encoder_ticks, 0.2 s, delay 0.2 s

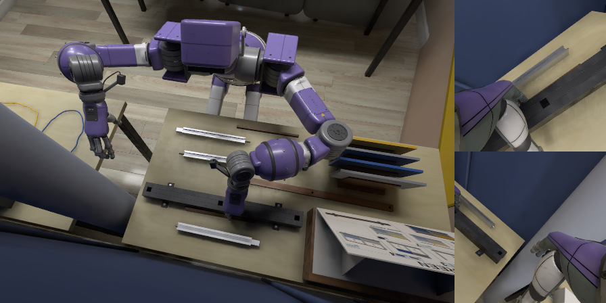R joints 145 73 -67 120 -90 92 -143, 485 -271 961, 0 0 -100, 99 16 0, 96, tips 15 -12 123, 21 106 124, 4 106 125, -13 107 122. L joints 132 42 -84 106 74 -87 65, 559 122 787, -27 -1 -96, -96 -2 27, 72, tips 15 12 123, 15 -106 124, 7 -44 75, -10 -41 66. Torso joints 195. Base. Camera 762 183 1657, -40 -13 -91, -22 97 -4
3700,2883,1291,3408,1025,3089,426,96,15,-12,123,21,106,124,4,106,125,-13,107,122,3546,2531,1087,3260,2889,1058,2787,72,15,12,123,15,-106,124,7,-44,75,-10,-41,66,195,0,0,2048

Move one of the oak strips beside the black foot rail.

3700,2883,1291,3408,1025,3089,426,96,15,-12,123,21,106,124,4,106,125,-13,107,122,3545,2532,1088,3268,2887,1057,2795,72,15,12,123,15,-106,124,7,-44,75,-10,-41,66,195,0,0,2048
